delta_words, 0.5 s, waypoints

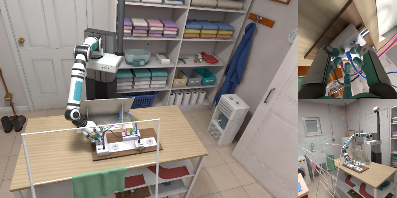R -215 1015 944, 59 80 11, 79 -60 12, 36, tips 0 -24 146, 24 -8 147, 15 21 146, -16 23 147, -24 -8 147. Base. Camera 1096, 7 57 82, 99 -12 0

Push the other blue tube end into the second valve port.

R left 50 up 45 near 10 open 12t500491502i507497500m504506501r497503500l493497500 B500500500
